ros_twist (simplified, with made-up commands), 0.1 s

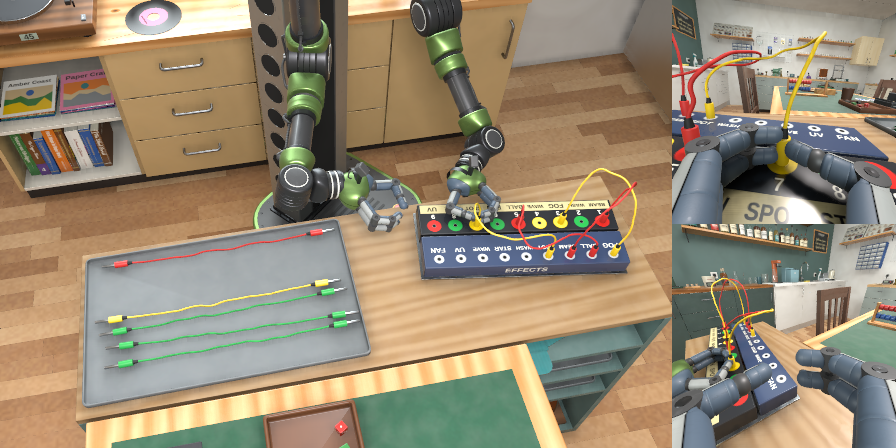R 417 -310 166, 96 20 -17, 22 -97 7, 23, tips 0 -20 129, 12 20 131, -12 20 131. L 522 -156 66, 71 -70 0, -70 -71 -2, 3, tips 0 9 126, 12 -10 130, -12 -12 131. Base. Camera 823 -1044 1269, -37 46 -81, 78 62 0

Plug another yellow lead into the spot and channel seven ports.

right_twist: {linear: {x: 0.000, y: 0.000, z: 0.000}, angular: {x: 0.00, y: 0.00, z: 0.00}}
right_gripper: {position: 0.023}
right_thumb: {thumb_x: 0.000, thumb_y: 0.000, thumb_z: 0.000}
right_index: {index_x: 0.000, index_y: 0.000, index_z: 0.000}
right_middle: {middle_x: 0.000, middle_y: 0.000, middle_z: 0.000}
left_twist: {linear: {x: 0.001, y: 0.000, z: 0.019}, angular: {x: 0.00, y: 0.00, z: 0.00}}
left_gripper: {position: 0.006}
left_thumb: {thumb_x: 0.000, thumb_y: 0.011, thumb_z: 0.001}
left_index: {index_x: 0.000, index_y: -0.010, index_z: 0.000}
left_middle: {middle_x: 0.000, middle_y: -0.011, middle_z: 0.001}
cmd_vel: {linear: {x: 0.000, y: 0.000}, angular: {z: 0.00}}
